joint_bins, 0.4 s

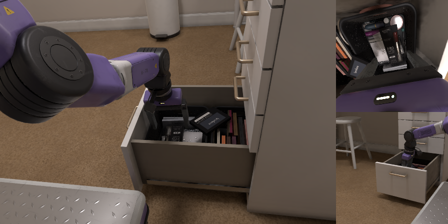R joints -72 -33 72 80 32 -61 -10, 635 -278 189, 18 -5 -98, -4 100 -6, 98. Torso joints 89. Camera 33 -432 731, 76 20 -62, 17 -98 -11

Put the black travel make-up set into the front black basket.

120 129 156 129 127 111 158 240 128
